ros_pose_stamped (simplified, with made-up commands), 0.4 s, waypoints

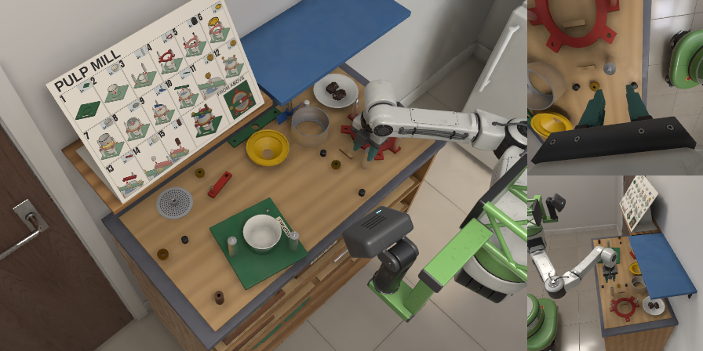R 768 -184 138, 0 1 -100, -100 -5 0, 39. Base. Camera 341 601 1359, 39 -36 -85, -68 -74 0
pose: {position: {x: 0.7681, y: -0.1836, z: 0.1376}, orientation: {x: -0.726, y: 0.688, z: 0.003, w: 0.002}}
gripper: {position: 0.0390}
base: {forward: 0.0000, left: 0.0000, turn_left: 0.000}

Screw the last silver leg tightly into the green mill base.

pose: {position: {x: 0.7730, y: -0.2202, z: 0.1317}, orientation: {x: -0.781, y: 0.625, z: 0.002, w: -0.002}}
